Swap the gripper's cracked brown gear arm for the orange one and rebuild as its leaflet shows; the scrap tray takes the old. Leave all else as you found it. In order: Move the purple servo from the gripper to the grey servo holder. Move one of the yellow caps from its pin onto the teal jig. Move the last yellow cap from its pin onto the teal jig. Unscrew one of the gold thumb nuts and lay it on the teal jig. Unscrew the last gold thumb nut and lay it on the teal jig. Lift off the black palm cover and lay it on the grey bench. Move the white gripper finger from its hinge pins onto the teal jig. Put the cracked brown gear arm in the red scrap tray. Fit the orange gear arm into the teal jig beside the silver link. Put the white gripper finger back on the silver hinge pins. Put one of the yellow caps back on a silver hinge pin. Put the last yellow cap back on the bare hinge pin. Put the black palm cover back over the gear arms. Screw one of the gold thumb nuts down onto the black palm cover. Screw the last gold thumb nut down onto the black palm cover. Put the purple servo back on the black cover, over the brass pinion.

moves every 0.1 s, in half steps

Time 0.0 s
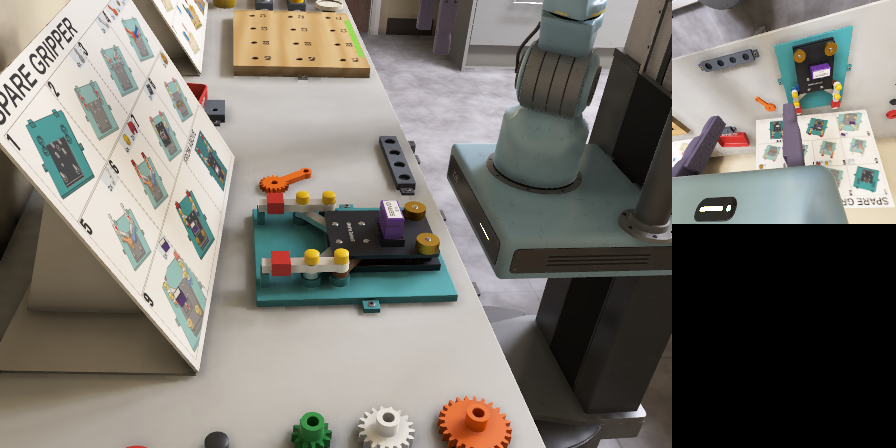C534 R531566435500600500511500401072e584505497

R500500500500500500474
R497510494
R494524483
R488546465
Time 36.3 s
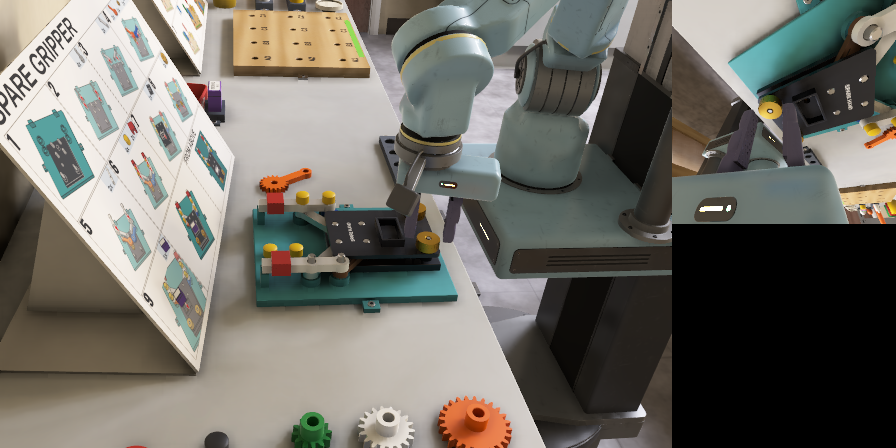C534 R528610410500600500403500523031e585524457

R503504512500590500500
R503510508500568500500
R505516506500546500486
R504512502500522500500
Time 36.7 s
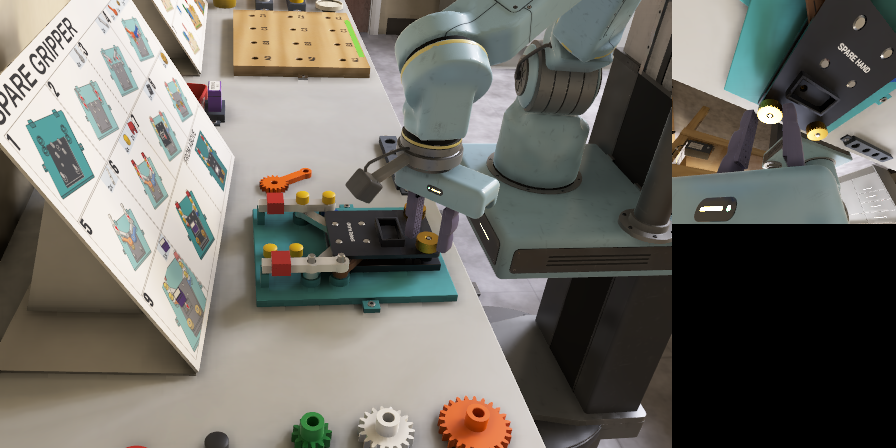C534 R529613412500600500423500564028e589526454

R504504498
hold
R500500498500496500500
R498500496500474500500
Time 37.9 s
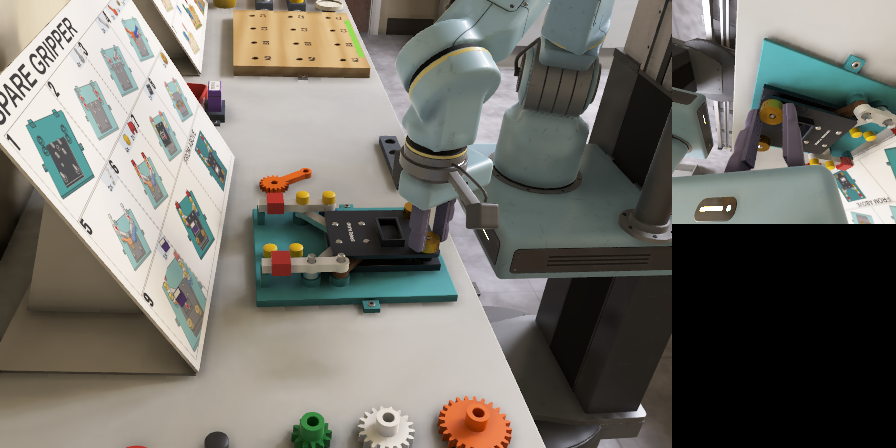C534 R529613408500600500421500439025e578523461

R507500493500394500500
R509500495500392500500
R510500497500392500500
R510500501500394500500
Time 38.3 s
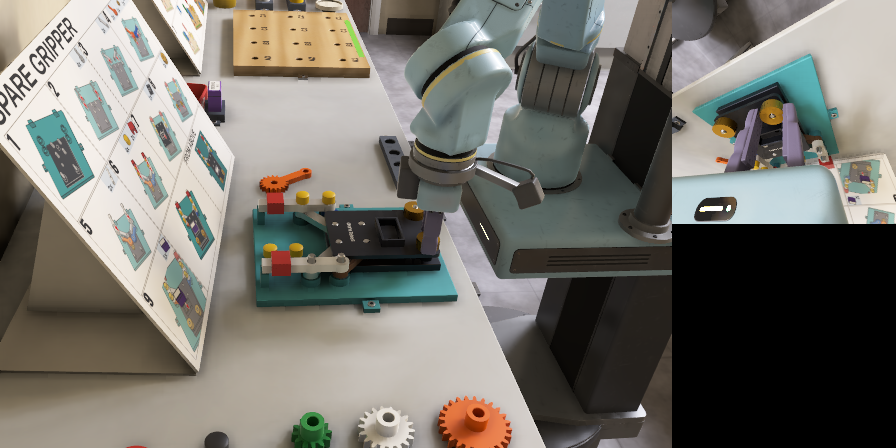C534 R532613406500600500500500400025e573522464

R510500501500394500500
R508500503500394500500
R509500505498392500500e486494518
R507500507500394500500
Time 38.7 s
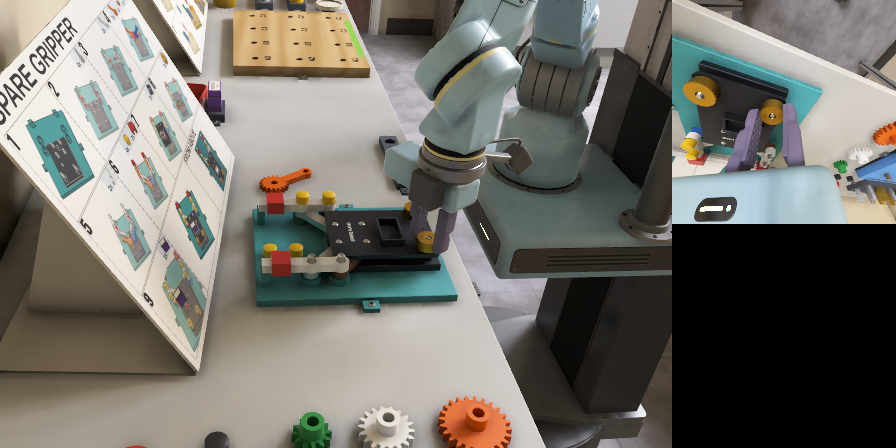C534 R534613407500600500571500430025e569521468

R505500507500394500500
R503500510500392500500
R501500510498392500500
R497500510498394500500
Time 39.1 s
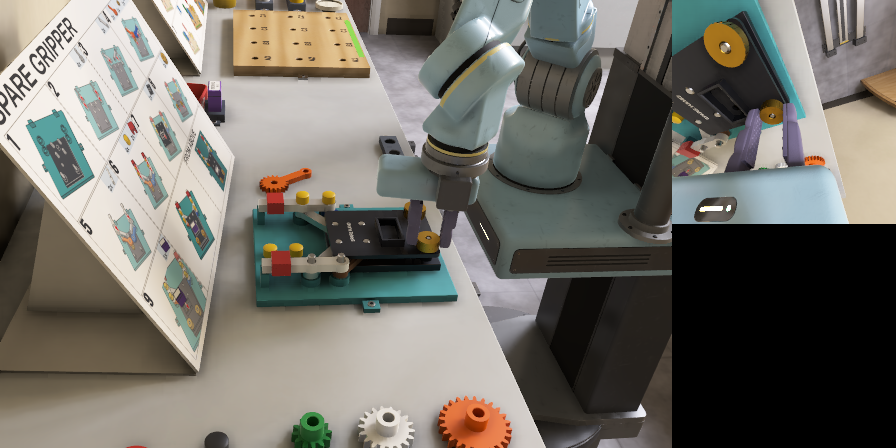C534 R535613410499600500600501502025e565520473

R495500511500392500500
R493500509500392500500
R493500507500394500500
R491500505500394500500
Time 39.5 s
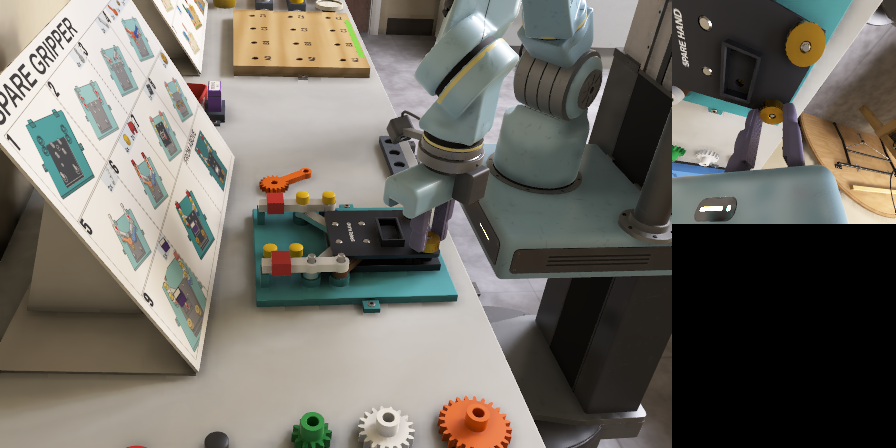C534 R534613412499600500574501567025e559520477

R491500505500394500500
R488500501500394500500
R488500499500396498500
R490500499500412498500
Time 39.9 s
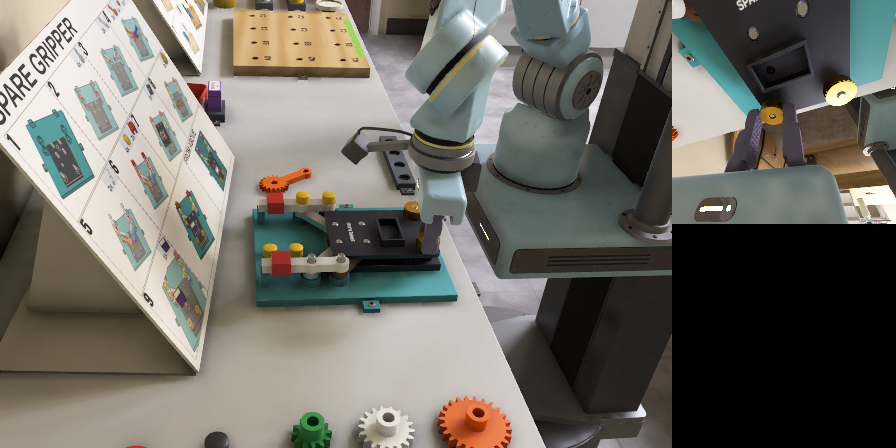C534 R532613413500600500504500600025e552521481

R492500497500434500500
R496500498500462500500
R498500498
hold
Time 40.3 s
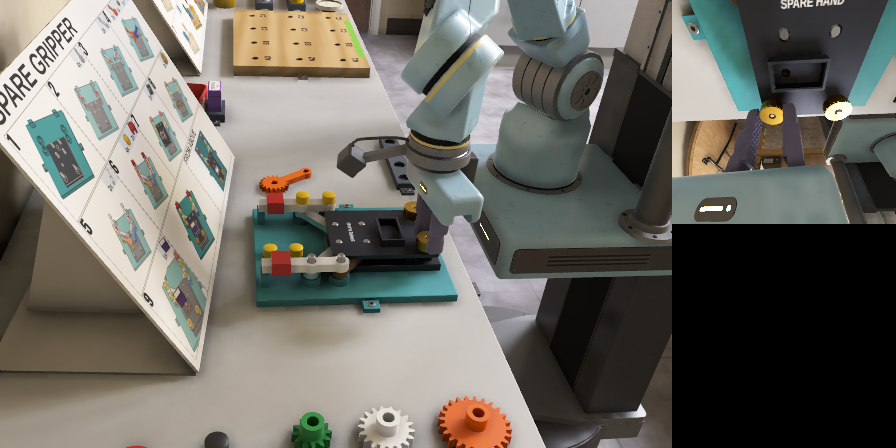C534 R531613412500600500472500596025e549523482

hold
R500500498500502500510
R500500498500502500506
hold
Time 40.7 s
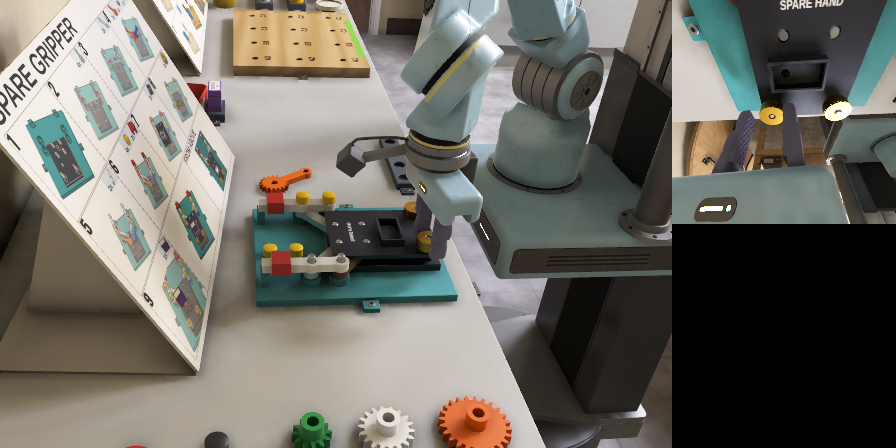C534 R531613413500600500473500596031e549523482

hold
R502496500500508500500
R502488502500524500500
R506484503498548500500
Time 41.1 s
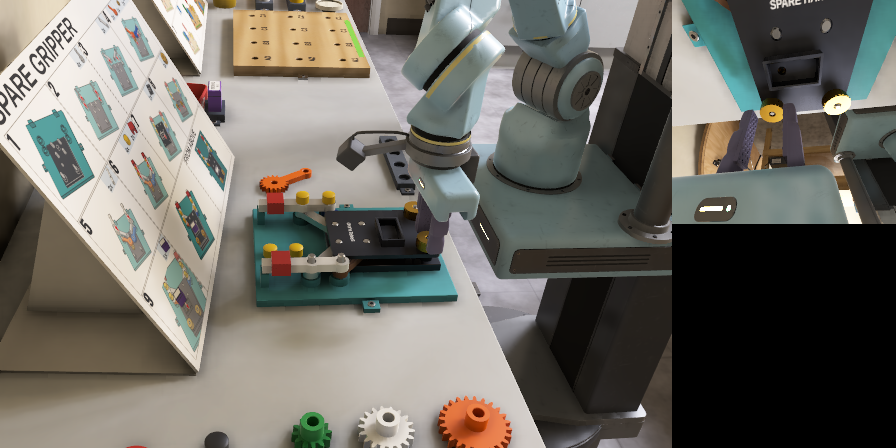C534 R531612413500600500480500598031e550522482

R510488503498572500500
R512496501500590500500
R512500497502600500500
R511500495500604500500
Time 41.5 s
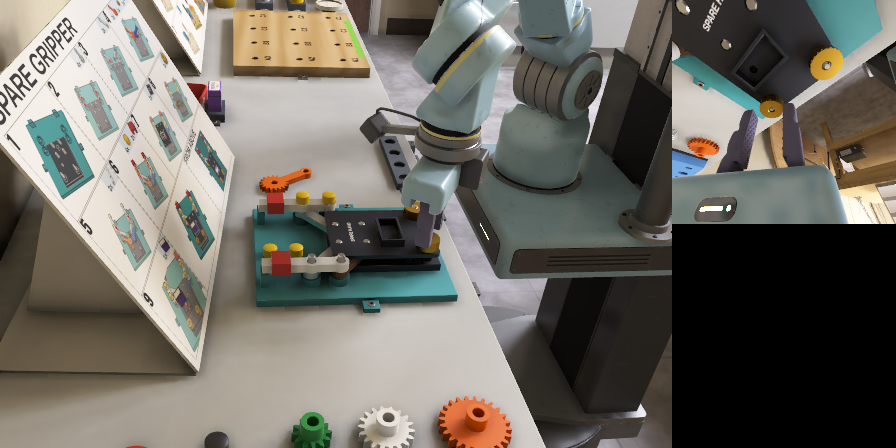C534 R533610413500600500542500591031e556519480

R511500491500604500500e534494480
R509500491500604500500
R507500489500604500500
R505500487500604500500
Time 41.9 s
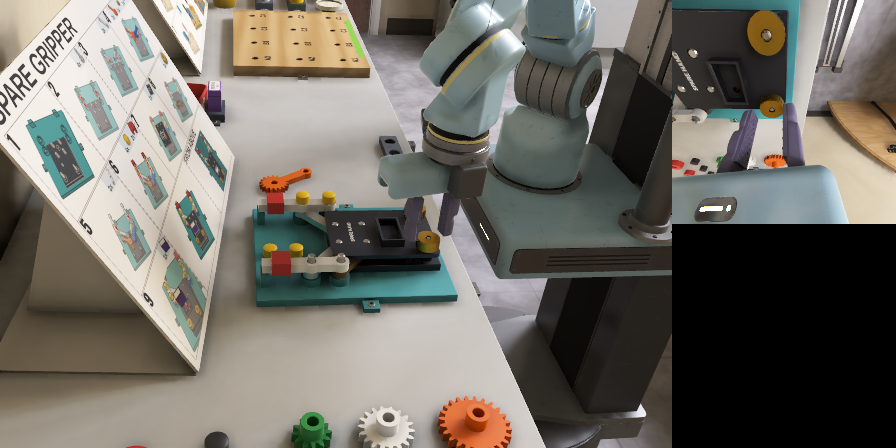C534 R535610410500600499597501525031e563518476

R502500486500602500500
R500502486502604500500
R497500488502604500500
R495500489500602500500
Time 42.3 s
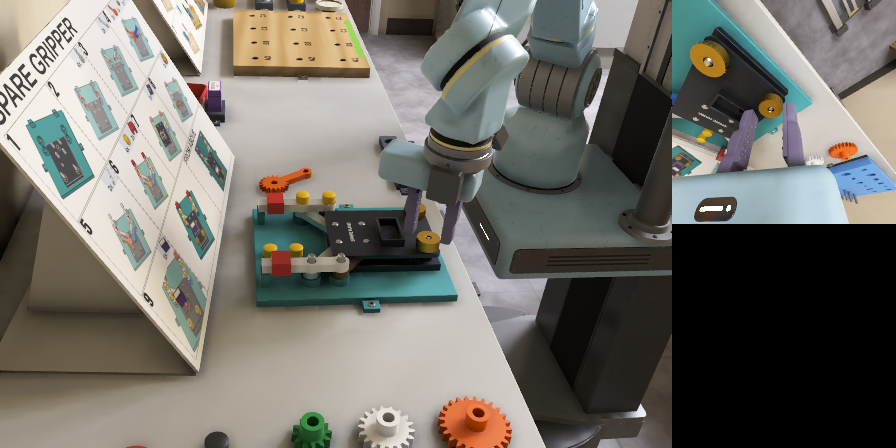C534 R535610408500600500586500449031e567519472

R493500491500604500500
R489500491500604500500
R487500491500604500500
R487502495500604500500
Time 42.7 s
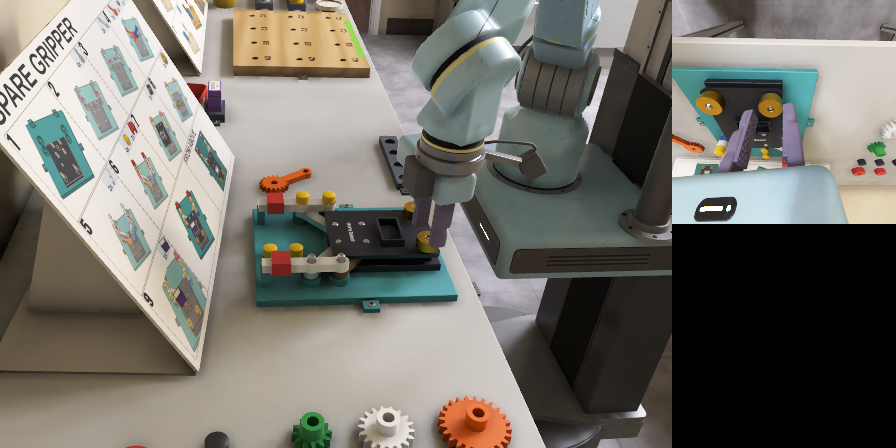C534 R532610406500600500525500403031e571521467

R488502497500604500500
R486500502500602500500
R486498504500602500500
R489500505500606500500e526506481
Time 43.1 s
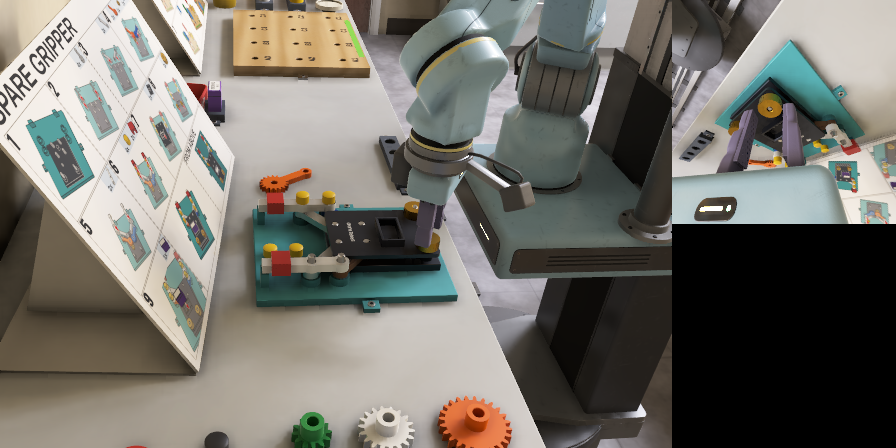C534 R530610406500600500449500414031e574522464

R491500509500604500500
R491500511500602500500
R491500513500606500500
R495502513500604500500
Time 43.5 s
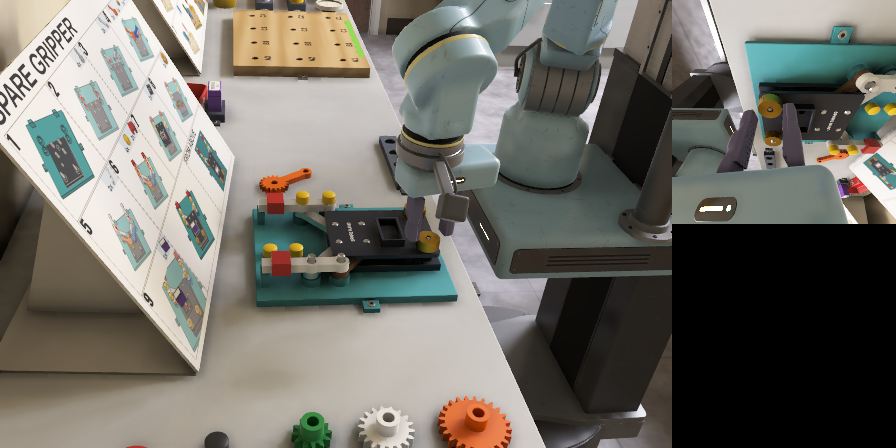C534 R528610409500600500403500475031e580523460

R499500512500604500500
R501500512500602500500
R503502512500598500500
R503508512500582500500
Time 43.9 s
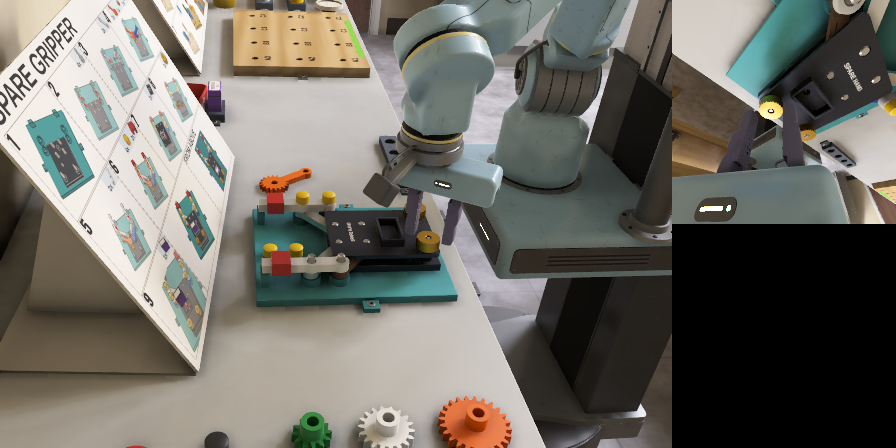C534 R528610411500600500412500547031e586524457

R503514508500556500500
R502516502500534500486
R504508498
hold
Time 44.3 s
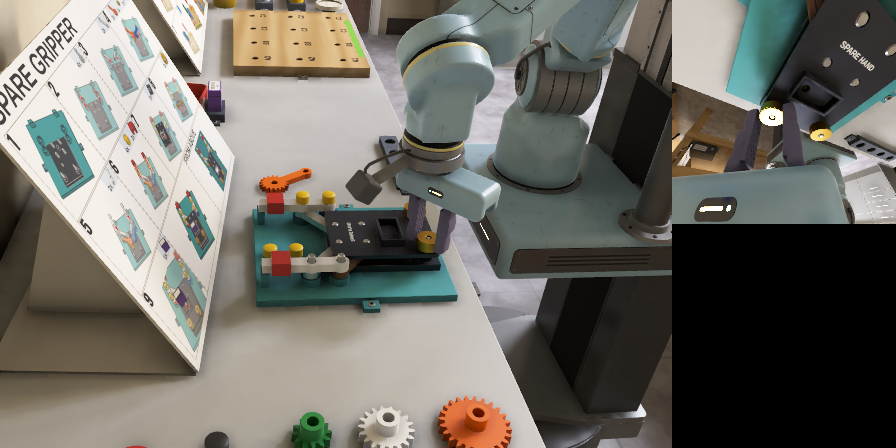C534 R529613411500600500424500565025e589526455

hold
R500500500500486500500
R498500498500460500500
R497500494500432500490
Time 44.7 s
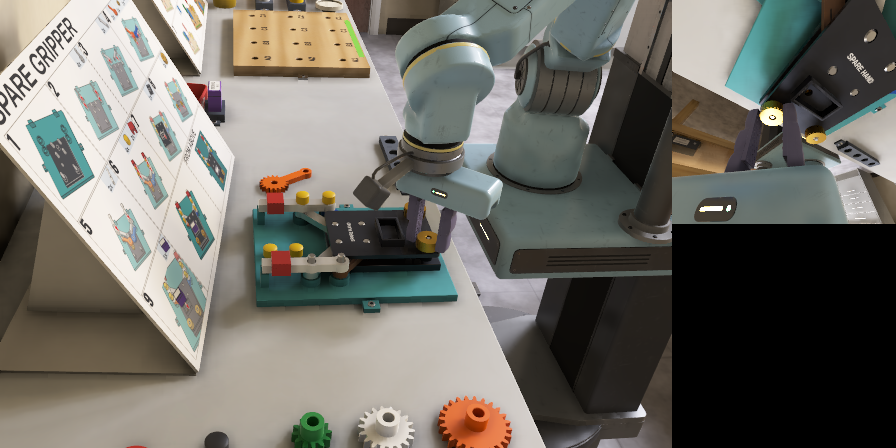C534 R529613411500600500412500548025e587525455

R497500492500410500500
R499500490500398500500
R499500490500392500500
R501500492500392500500
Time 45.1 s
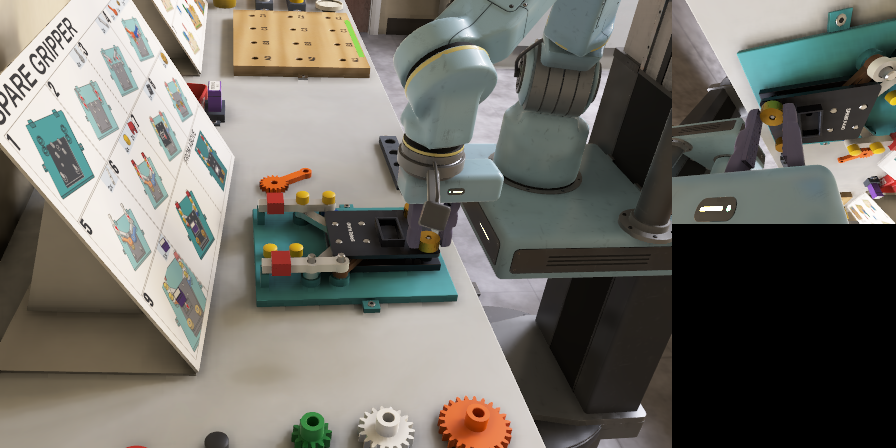C534 R529613408500600500403500474024e581524459

R503500492500392500500
R505500493500394500500
R506500495500394500500
R507500495500394500500
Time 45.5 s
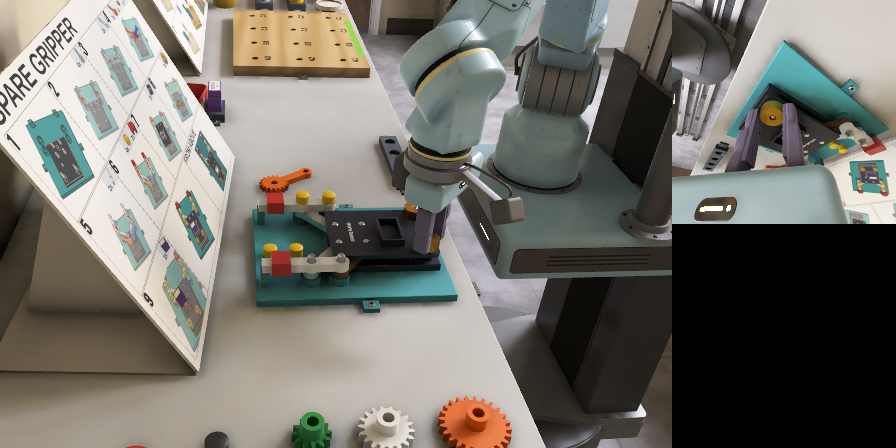C534 R531613407500600500451500413024e575523463

R508500497500394500500
R508500499500392500500
R508500501500392500500
R506500503500392500500
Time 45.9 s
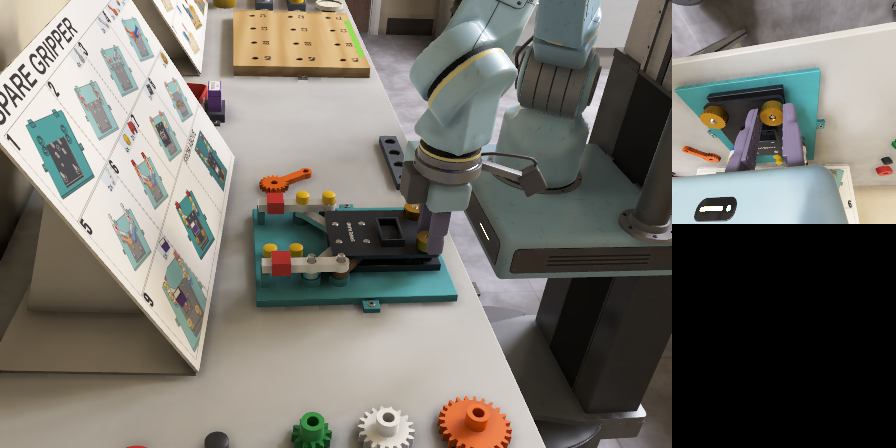C534 R533613407500600500529500404024e570521466

R506500503498392500500
R505500506498394500500e486494516
R503500506500392500500
R503498508498392500500
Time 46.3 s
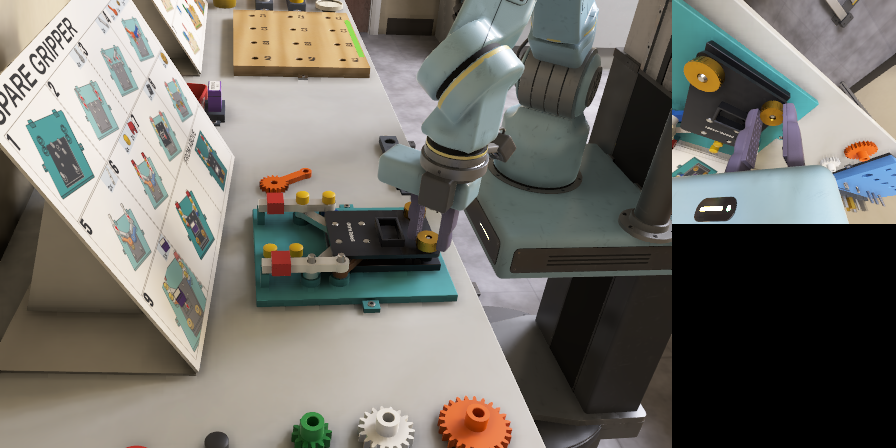C534 R535613408500600501589500455024e567520470

R501498508498392500500
R499498508498394500500
R497498506498394500500
R495498507498392500500
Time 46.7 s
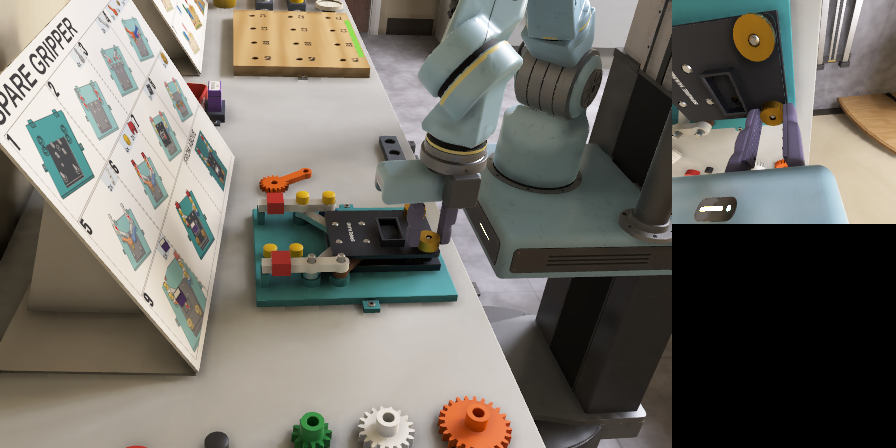C534 R534613411499600500595501532024e562520475

R493498507498392500500
R493498505498392500500
R490498503500392500500
R490498501500392500500
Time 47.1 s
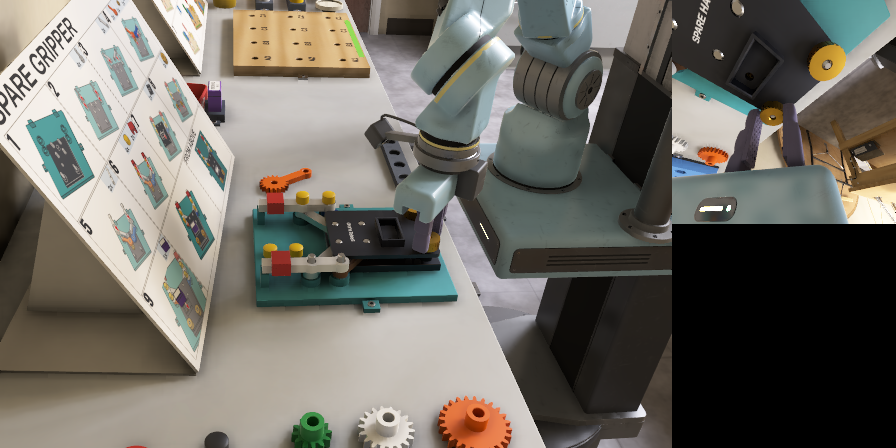C534 R533613412499600500543500590024e556520479

R490498499500394498500
R492498499500402498500
R494498497500420498500
R496498496500448498500
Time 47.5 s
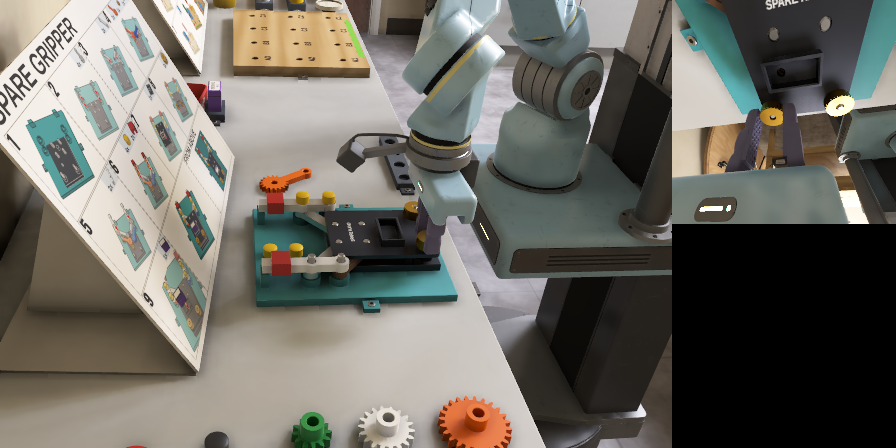C534 R531613412500600500479500598024e550522482

R500498498500476500500
hold
hold
R502498500500500498510
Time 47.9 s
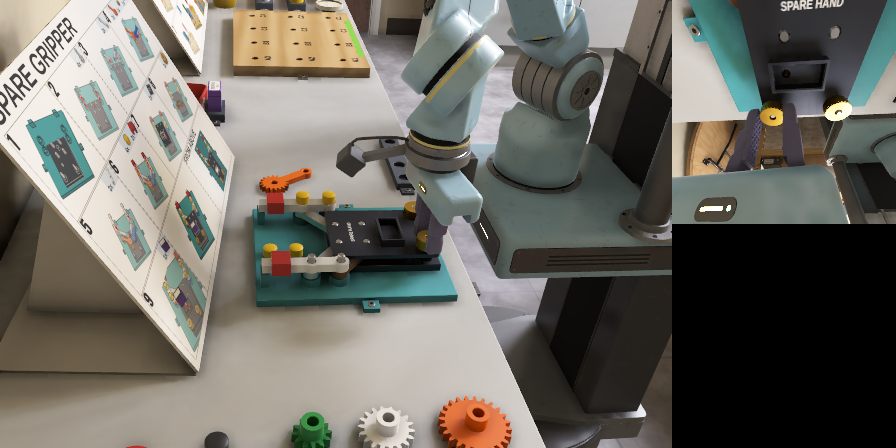C534 R530613412499600500473500596024e549523482

R502498500500500498506
hold
hold
R502496500498508500500
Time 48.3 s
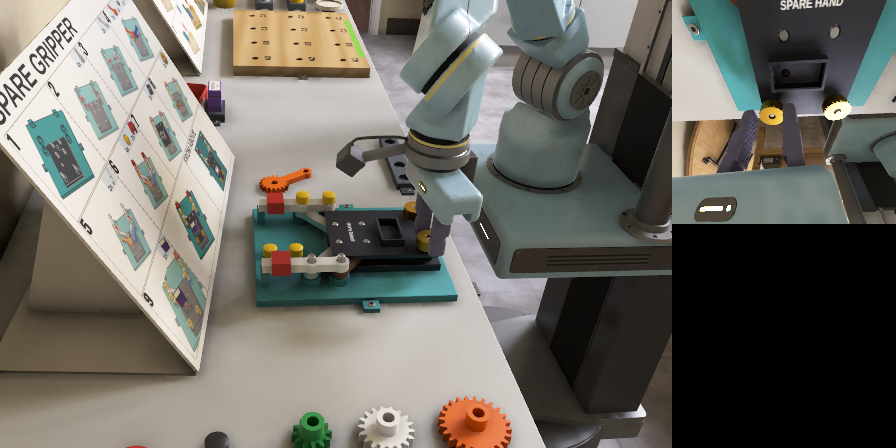C534 R531612413500600500473500596031e549523482

R502488502498522500500
R504484504500544500500
R508488503500568500500
R512496501500586500500
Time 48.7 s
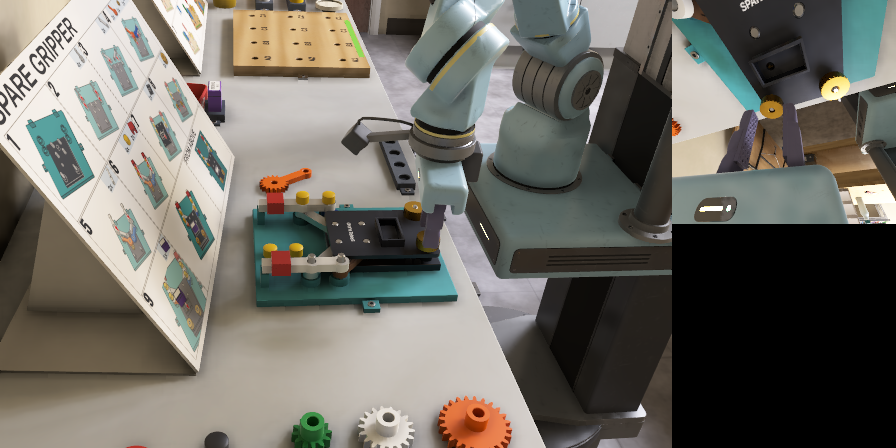C534 R532610413500600499512501599031e552520482

R512500499500596500500
R511500495500600500500
R511500493500600500500
R509500491500600500500
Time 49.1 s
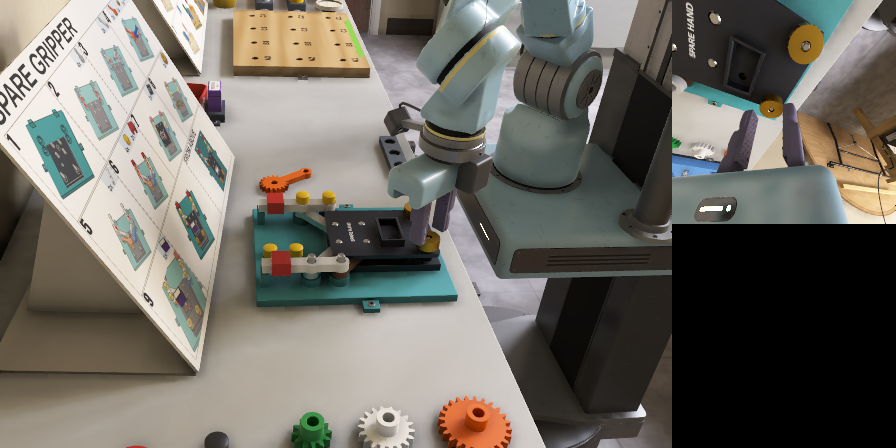C534 R534610412500600499576501565031e558519479

R507500489502600500500
R507500487502602500500
R505500487500598500500
R501500488500600500500
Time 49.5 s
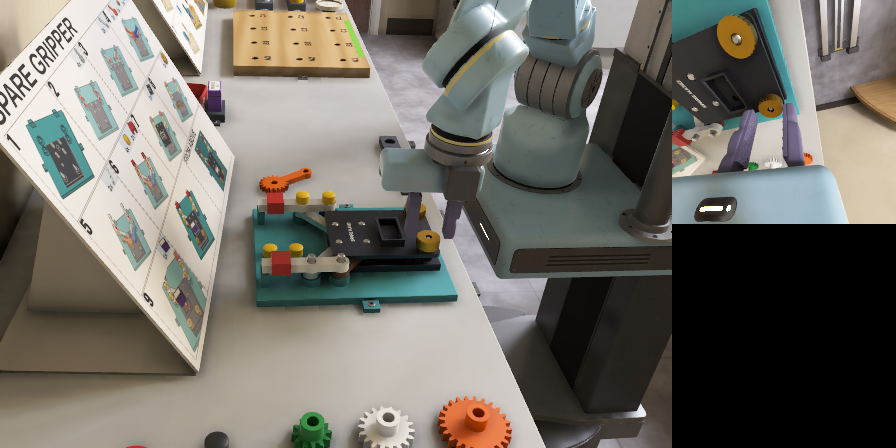C534 R535610409500600500600500495031e563519475

R496500486500600500500
R494500487500600500500
R493500489500600500500
R491502491502598500500e524506477
